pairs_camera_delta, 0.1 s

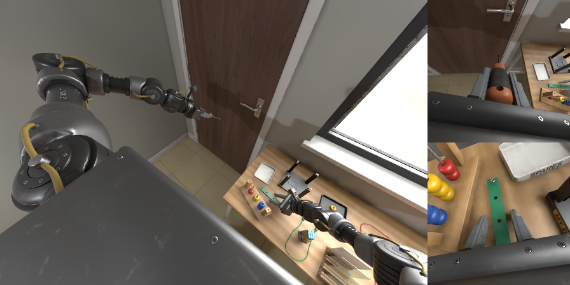R 351 324 830, -46 4 89, 75 -52 41, 42. L -41 -149 738, 61 8 79, 56 65 -51, 32. Base. Camera 871, 0 -62 -79

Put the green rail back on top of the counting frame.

R: position x=+0 y=+0 z=+0 rotation rx=+0.0 ry=+0.1 rz=+0.0 grip=-7 | L: position x=+0 y=+0 z=+0 grip=-32 | base forward=+0 left=+0 turn_left=+0.0
